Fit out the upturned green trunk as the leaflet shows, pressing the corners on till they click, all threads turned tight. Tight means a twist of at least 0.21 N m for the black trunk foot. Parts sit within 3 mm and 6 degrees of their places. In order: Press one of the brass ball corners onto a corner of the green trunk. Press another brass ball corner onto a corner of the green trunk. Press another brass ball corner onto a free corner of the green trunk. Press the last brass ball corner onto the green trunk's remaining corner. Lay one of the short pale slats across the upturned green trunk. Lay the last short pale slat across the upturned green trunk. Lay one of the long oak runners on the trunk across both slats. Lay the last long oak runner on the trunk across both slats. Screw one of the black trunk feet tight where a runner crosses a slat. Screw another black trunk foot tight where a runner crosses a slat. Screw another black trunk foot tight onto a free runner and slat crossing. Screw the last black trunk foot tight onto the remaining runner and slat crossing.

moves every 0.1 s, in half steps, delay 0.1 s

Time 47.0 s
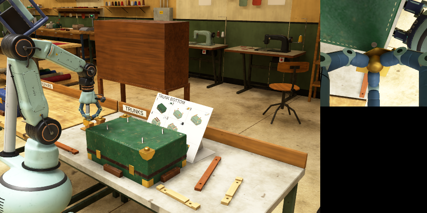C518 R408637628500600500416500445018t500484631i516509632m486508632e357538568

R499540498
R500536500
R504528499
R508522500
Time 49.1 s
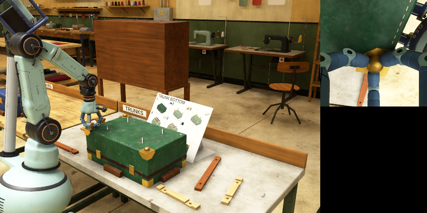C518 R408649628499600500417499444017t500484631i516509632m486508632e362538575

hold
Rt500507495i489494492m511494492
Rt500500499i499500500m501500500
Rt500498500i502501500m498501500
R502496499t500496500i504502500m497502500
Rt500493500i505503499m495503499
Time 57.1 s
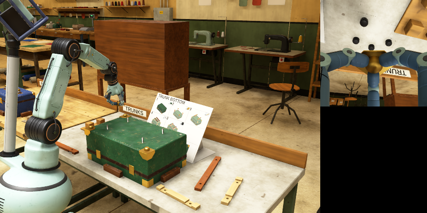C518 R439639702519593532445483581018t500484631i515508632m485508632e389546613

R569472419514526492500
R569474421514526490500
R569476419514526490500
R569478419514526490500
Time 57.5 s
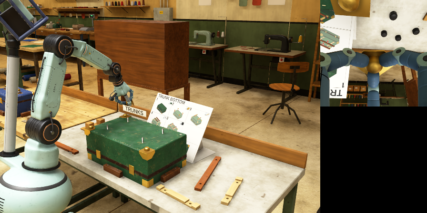C518 R454633684532587538460476588018t500484631i515508632m485508632e385541601

R569480419513526488500
R569482419511526489500
R569484419509526489500
R571486418508526492500
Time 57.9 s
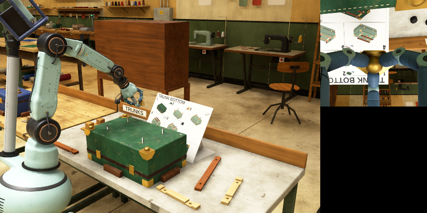C518 R470629666546580539476469592018t500484631i515508632m485508632e381540595

R573488420502526499500i481488484
R573492420494524508500
R569496427488524518500
R564496432486522525500
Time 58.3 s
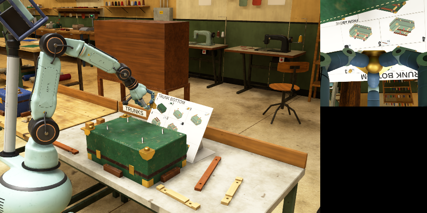C518 R485627649548583528495471595018t500484631i515508632m485508632e385541597

R562500433487522527500
R562504433488522526500
R564506432488522526500
R564510432489522528500
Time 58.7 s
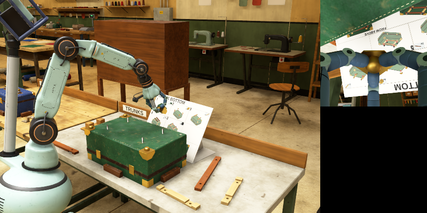C518 R497628635535593515513479597018t500484631i515508632m485508632e395544599

R564514432490522530500
R564518431491522529500
R564522431493522527500
R562526433493520527500
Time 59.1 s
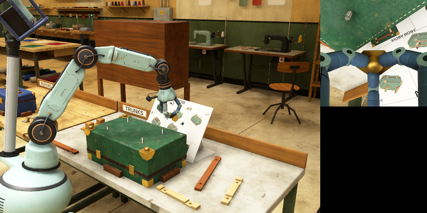C518 R511631620514599504533491594018t500484631i515508632m485508632e416554600

R556528439493516521500
R548528447495512514500
R526516468
R508504492500502500500
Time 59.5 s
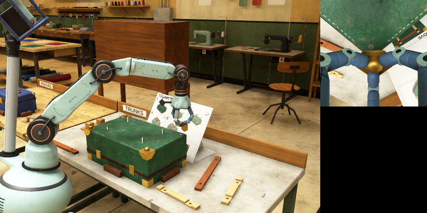C518 R522637607500600500544500590018t500484631i515508632m485508632e437571596

R500498500
hold
hold
hold
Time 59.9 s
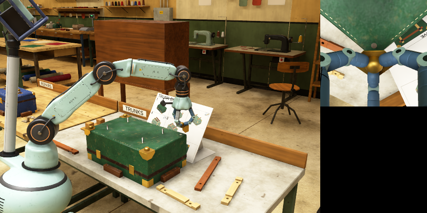C518 R522637607500600500544500590018t500484631i515508632m485508632e437571596

R502516501500502500500
R504534501
R504540501502502499500
R500534500
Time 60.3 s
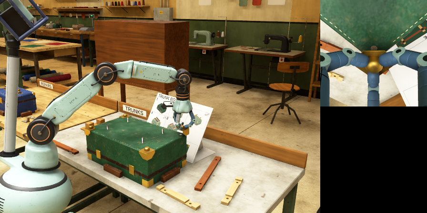C518 R523643607500600500545500589018t500484631i515508632m485508632e438572597

R496526499
R492520500
R494518500
R498516499
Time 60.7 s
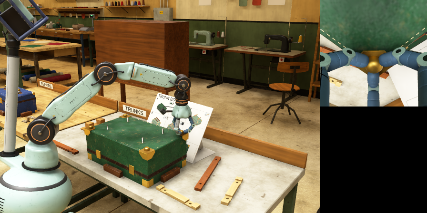C518 R522648607500600501545499589018t500484631i515508632m485508631e437572597

R500512500
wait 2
R500518500
R500526500
R500534500
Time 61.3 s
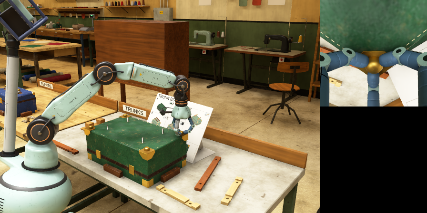C518 R522649607501600501545499589018t500484631i515508631m485509631e437572597

R500540500
hold
Ri480489486m519490486
R504526499
R504514501
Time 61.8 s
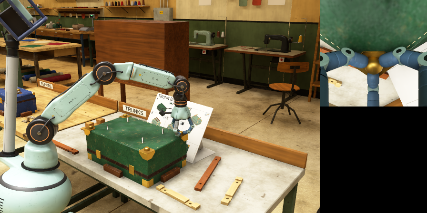C518 R522649607502600501545499589018t500483630i515508630m485508630e437571597

R504502501
R504494499
R504492499
hold
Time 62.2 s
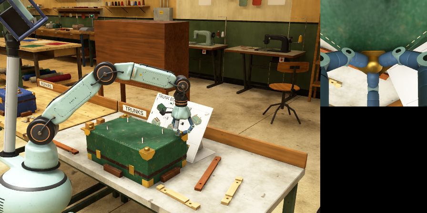C518 R522649607500600501546499589018t500483631i515508631m485508631e437572597

hold
Rt500511493i484492488m515492489
R504494501500498500500t500504498i494497497m506497497
Rt500499500i501500500m499500500
Rt500497500i503502500m497502500
Rt500495499i504503499m495503499
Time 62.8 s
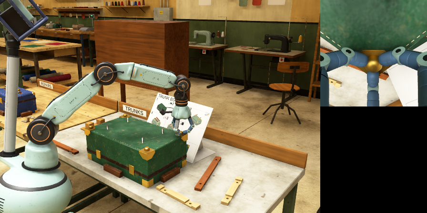C518 R522648607500600501545500589020t500482632i517508633m484508632e437572597

Rt500494499i504504499m495504500
Rt500495500i503503500
Rt500498501m498502501
R500488500
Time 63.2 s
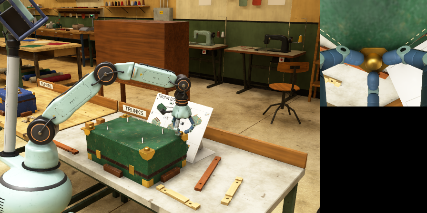C518 R522648607500600501545499589031t500476631i520511632m480511632e437572597

R500472500
R499458498
R500448500
R500452500
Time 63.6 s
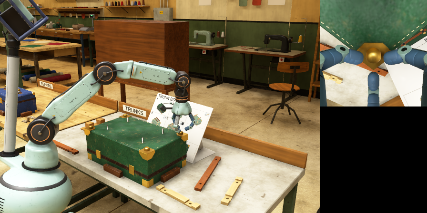C518 R522642607500600501545499589032t500475632i521512632m479512632e437571597

R500464500
R500480500
R500492500
hold
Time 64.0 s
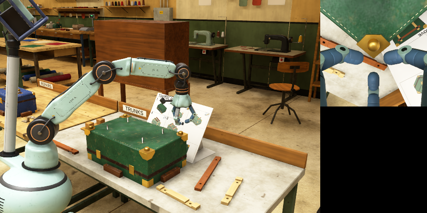C518 R522634607500600501545499589032t500475632i521512632m479512632e436570596

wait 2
Rt500496505i504502505m496503505
Rt500480513i518510513m482510513
Rt500459516i536521516m464521516
Rt500451509i542524510m458524510
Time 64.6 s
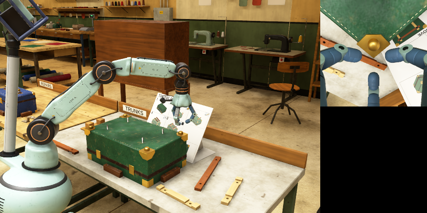C518 R522634607500600501545499589056t500463642i531518642m469518642e436570596

Rt500464501i531518502m469518502
Rt500481497i518510497m482510497
hold
hold
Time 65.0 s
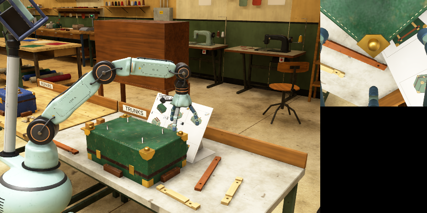C518 R522634607500600501545499589142t500419647i569539647m431540647e436570596

R508478490502502491500t500503500i497499500m502499500
R516458475503504481500t500515500i490494500m510494500
R523464456503506472500t500513500i490494500
R529484440503508466500t500510499i491495499m509495499
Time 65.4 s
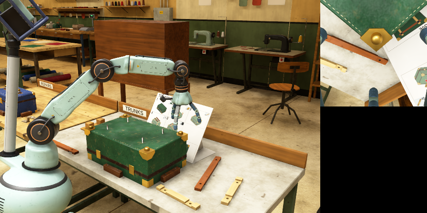C518 R524629604507600502546495589137t500424647i566538647m433538647e434567595

R528500434503508464500t500505499i491495499m509495499
R522506430500508463500t500504500i490495500m510495500
R513512428498508463500t500505500i489494500m510494500
R507518428498508463500t500506500i489494500m511494500
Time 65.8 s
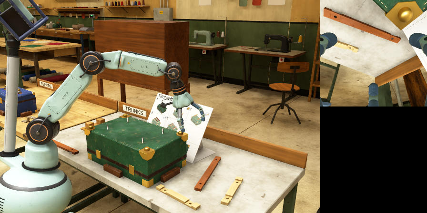C518 R531628588536593502548480585108t500436647i552530647m447531647e422556590

R499524430498508463500t500508500i490494500m510494500
R491530430495508466500t500508500i489494500m510494500
R480538427495510481500t500508500i496497500m505497500
R474544426497510497500t500508500i496497500m504498500
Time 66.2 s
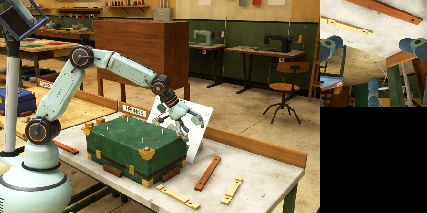C518 R532633575557582498546470583086t500444647i541524647m458524647e416552588

R474546435500508515500t500508500i497498500m504498500
R472546443502508529500t500502500i499500500m501499500
R472546452502508537500t500507499i489494498m511494498
R469550457504508538500t500505500i499500500m502499500
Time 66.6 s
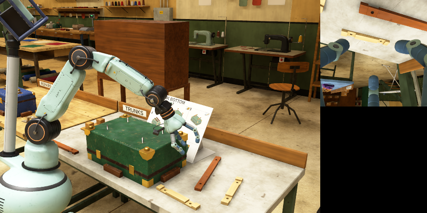C518 R525643560550587495554474580074t500452647i538521647m462522647e419553583

R468552459506508536500t500505500
R467554461506508536500
R468556465506508536500m498501500
R468556467505506534500
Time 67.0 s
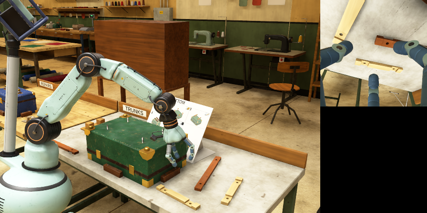C518 R518655550523597496564488576067t500458646i536521646m465520647e428560578

R469554471506506528500
R473546478506506521500
R484526488503502512500
hold
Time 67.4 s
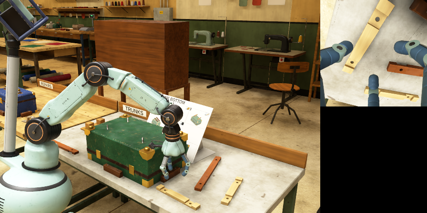C518 R510666544502600500569499573068t500458646i536521647m464521646e436568572

hold
hold
R509518493
R517536487
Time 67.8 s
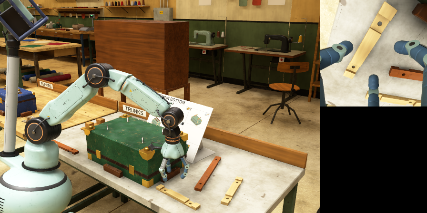C518 R510667544500600500569500573068t500458646i536521647m464521646e436569571

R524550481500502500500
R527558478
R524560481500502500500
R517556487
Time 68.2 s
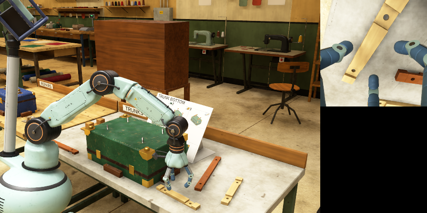C518 R515679539500600500569500572068t500458646i536521647m464521646e444580567

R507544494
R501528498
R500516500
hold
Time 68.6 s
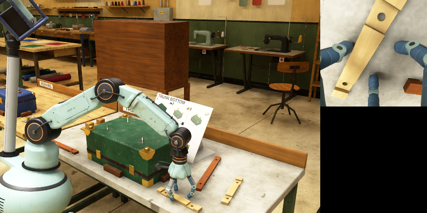C518 R517688538500600500570500572068t500458646i536521647m464521646e447584566

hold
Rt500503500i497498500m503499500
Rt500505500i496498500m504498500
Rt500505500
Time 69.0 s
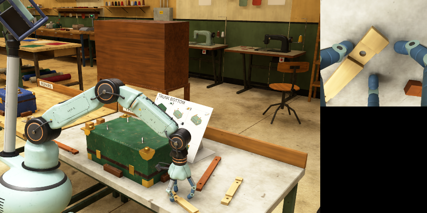C518 R517688538500600500570500572066t500459647i536521646m464520646e447584566

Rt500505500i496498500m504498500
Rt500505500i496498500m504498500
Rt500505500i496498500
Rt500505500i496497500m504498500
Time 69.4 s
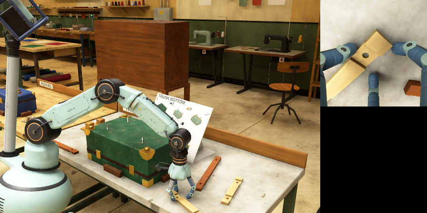C518 R517688538500600500570500572056t500465647i532519647m468518646e447584566

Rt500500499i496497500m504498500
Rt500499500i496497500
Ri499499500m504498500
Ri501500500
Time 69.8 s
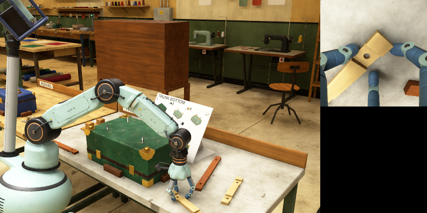C518 R517688538500600500570500572051t500466646i530517647m472516646e447584566

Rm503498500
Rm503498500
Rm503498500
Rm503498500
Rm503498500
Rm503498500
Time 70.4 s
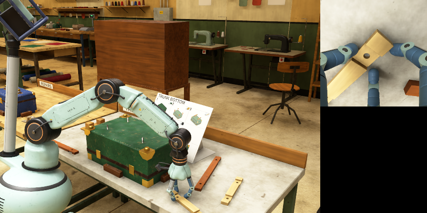C518 R517688538500600500570500572047t500466647i530518646m477513646e447584566

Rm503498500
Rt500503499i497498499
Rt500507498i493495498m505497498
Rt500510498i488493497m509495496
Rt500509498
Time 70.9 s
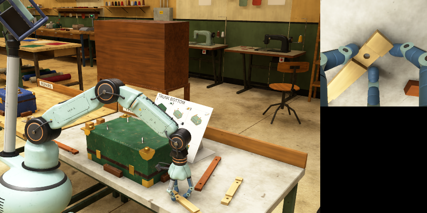C518 R517688538500600500570500572039t500468646i527516645m482510645e447584566

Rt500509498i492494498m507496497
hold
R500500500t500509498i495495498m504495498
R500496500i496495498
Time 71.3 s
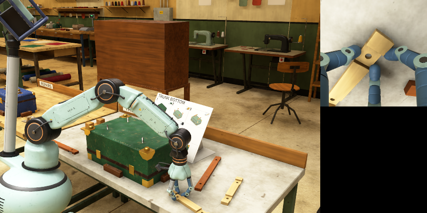C518 R517688538500600500570500572030t500471646i520514645m488510643e447584566

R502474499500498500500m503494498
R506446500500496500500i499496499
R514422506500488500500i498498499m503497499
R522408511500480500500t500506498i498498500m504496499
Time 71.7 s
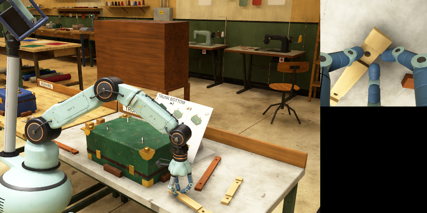C518 R518680538500600500568500573023t500475645i517511643m489508643e444580567

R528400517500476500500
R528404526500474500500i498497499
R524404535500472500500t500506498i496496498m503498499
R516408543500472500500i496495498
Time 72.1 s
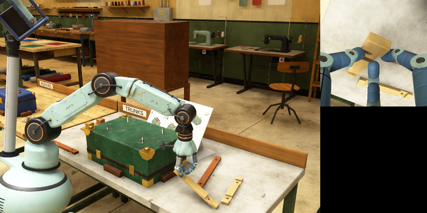C518 R523658543500600499553500585017t500477645i516511643m493504642e443577569

R507412554500472500500i497496499
R499420563501474502500t500504499i497497499
R489426572502474501500t500503500m502499500
R478434577502472499500t500498503i503502504m496503505
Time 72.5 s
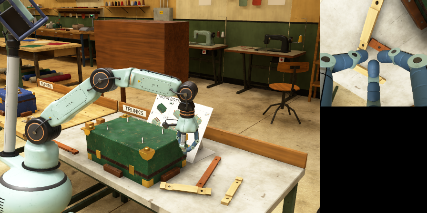C518 R524641554500600499536501593009t500483643i513507642m495503641e440573574

R467444582500472500500t500498504i504502505
R460454581500474500500t500499503i502501504m497501504
R473472553501482502500t500503501i498499501m501499502
Rt500505500i496498500m503498501
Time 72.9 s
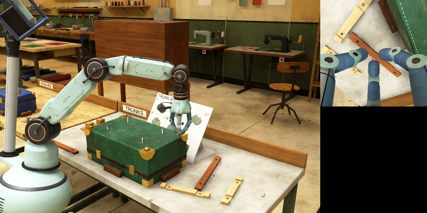C518 R517627573501600500514500599014t500482647i515509647m491505646e430562584

Rt500506500i496497500m504498500
Rt500505500i496498500m504498500
Rt500505500i496498500
R500500500500502500500t500497500i502501500m493504500
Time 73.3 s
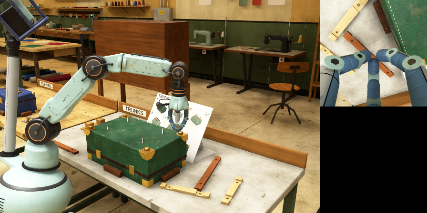C518 R516627574500600500513500599004t500488647i511506647m495503647e431563584

R502508493500512494500t500484500i513508500m481511500
R503516489500524485500t500472500i524514500m471516500
R503516487501532481500t500474500i523513500m474515500
R501512489500532479500
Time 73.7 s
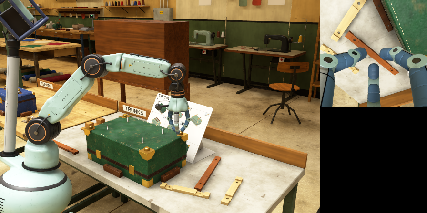C518 R517629572507600500525499597043t500469647i525515647m476514647e427559584

R502512491502530479500
R502512491503530481500
R501512489505530480500
R502512491506532478500
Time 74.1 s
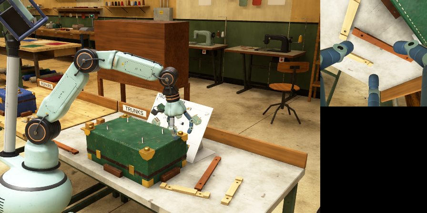C518 R518632570520598499544492589067t500458647i536520647m464521647e422555585

R502512491507530479500
R502512491507530479500
R504512491509530479500
R502512491509528479500
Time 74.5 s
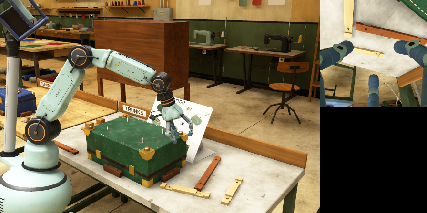C518 R519635568537593497563477574067t500458647i536521647m464521647e415551586

R501512489511528478500
R501514489513528480500
R503514489514530482500
R504514491515530486500
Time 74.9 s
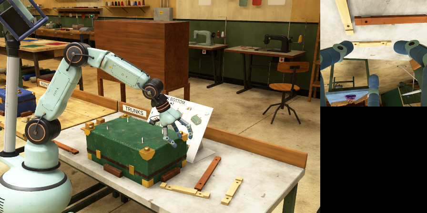C518 R520637566549587496572462559067t500458647i536521647m464521647e412549586

R504514491516530491500
R505516488517532495500
R505516488518532497500
R505516488518532499500
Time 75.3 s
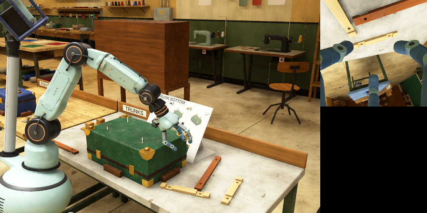C518 R521640563554584494580451535067t500458647i536521647m464521647e412549586

R505514488520532499500
R505514488520532497500
R503514489518530497500
R504516491518530497500
